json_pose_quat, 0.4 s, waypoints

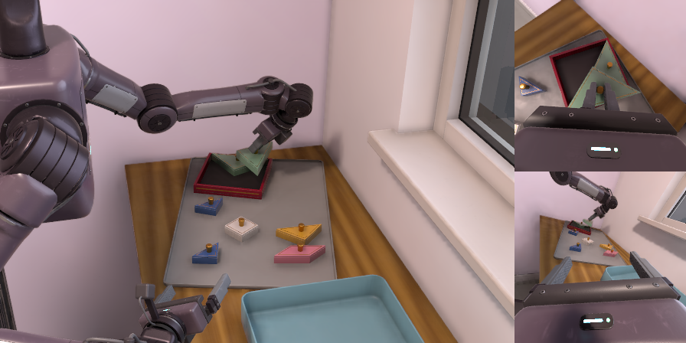R 297 -158 153, 54 84 -7, 78 -46 43, 110. L 567 431 110, -39 46 -80, 77 64 0, 14. Base. Camera 137 -1140 959, 23 84 -49, 97 -26 1
{"right": {"position": [0.297, -0.158, 0.153], "rotation": [0.187, -0.548, -0.486, -0.655], "gripper": 0.110}, "left": {"position": [0.567, 0.431, 0.110], "rotation": [0.289, -0.403, -0.858, -0.135], "gripper": 0.014}, "base": [0.000, 0.000, 0.000]}

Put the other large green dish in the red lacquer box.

{"right": {"position": [0.297, -0.158, 0.154], "rotation": [0.186, -0.547, -0.486, -0.656]}, "left": {"position": [0.563, 0.431, 0.087], "rotation": [0.294, -0.371, -0.872, -0.123], "gripper": 0.000}}
